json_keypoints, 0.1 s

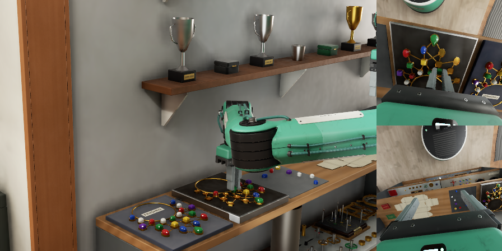R 402 -135 313, 0 0 -100, 0 100 0, 110. L 610 287 60, 0 0 -100, 1 100 0, 14. Camera -387 1483 671, 68 -68 -27, -71 -71 2
{"right": {"points": [402.0, -134.4, 432.8, 401.7, -199.5, 312.9, 401.9, -69.5, 312.7]}, "left": {"points": [609.9, 286.9, 179.8, 610.3, 303.7, 59.8, 610.1, 269.8, 59.8]}}

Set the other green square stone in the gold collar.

{"right": {"points": [402.0, -134.5, 432.7, 401.8, -199.7, 312.8, 401.9, -69.7, 312.7]}, "left": {"points": [614.4, 313.6, 177.2, 614.5, 323.9, 57.2, 614.5, 303.9, 57.2]}}
